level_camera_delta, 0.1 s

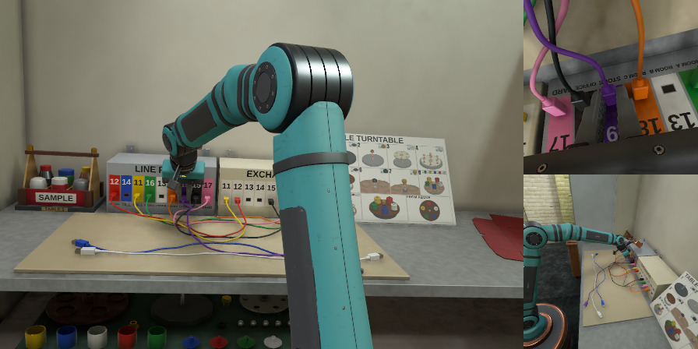R -202 315 1236, -6 82 58, -100 0 -10, 14. Camera 381, 1 19 98, 100 -6 0

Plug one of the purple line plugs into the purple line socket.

R500501499500500500510
